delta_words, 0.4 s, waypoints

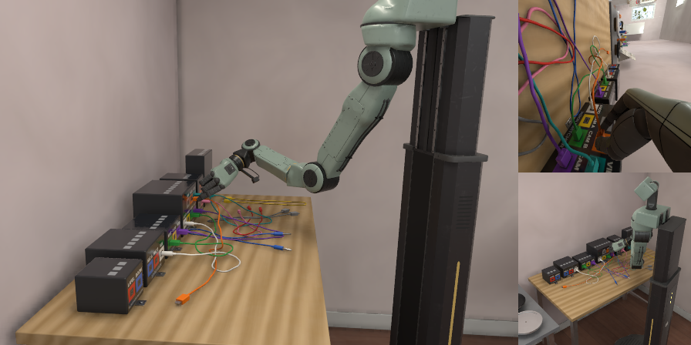R -201 413 1544, -78 63 4, -10 -5 -99, 4, tips 19 40 148, 21 72 150, 8 54 76, -13 52 68. Base. Camera 525, 0 20 98, 100 -1 0

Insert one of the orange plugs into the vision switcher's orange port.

R left 7 away 2 ccw 1 close 4t504537484i507464482m500500501r500500500 B500500500
